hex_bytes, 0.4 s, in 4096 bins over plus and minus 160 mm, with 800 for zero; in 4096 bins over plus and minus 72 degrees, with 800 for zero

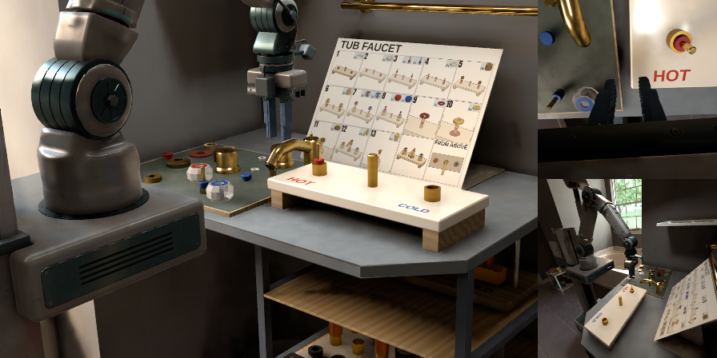R 5 356 1441, 0 100 0, 76 0 -65, 25. Base. Camera 496, -1 30 95, 100 4 0

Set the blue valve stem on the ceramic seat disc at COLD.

6283CC9127F87F577AC5D800800800
